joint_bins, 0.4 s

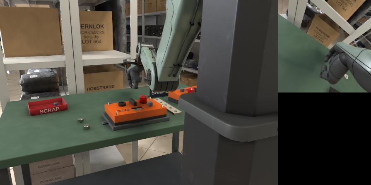R joints 11 35 71 7 -68 -11, 804 -93 41, 4 0 -100, 100 0 4, 4, tips 22 40 129, 24 73 131, 8 52 89, -13 48 80. Torso joints 661. Base. Camera -326 281 367, 90 -33 -28, -34 -94 0

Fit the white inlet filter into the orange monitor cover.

147 145 95 106 147 161 8 128 128 128 128 128 128 128 128 128 128 128 128 128 128 128 128
